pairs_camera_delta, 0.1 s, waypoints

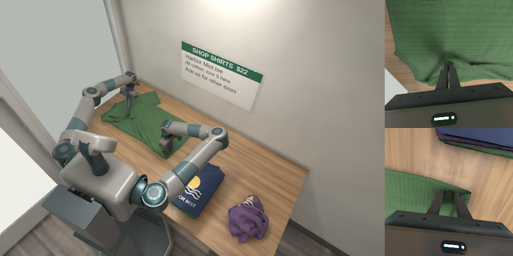R -159 155 1538, -4 63 78, -54 64 -54, 36. L -494 -139 1716, -22 86 46, 90 35 -24, 5. Base. Camera 1319, 4 -63 -78

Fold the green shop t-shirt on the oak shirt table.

R: position x=+0 y=+0 z=-1 rotation rx=+0.0 ry=-0.2 rz=-0.3 | L: position x=+0 y=+0 z=+0 rotation rx=+0.2 ry=-0.1 rz=-0.1 grip=-5 | base forward=+0 left=+0 turn_left=+0.0
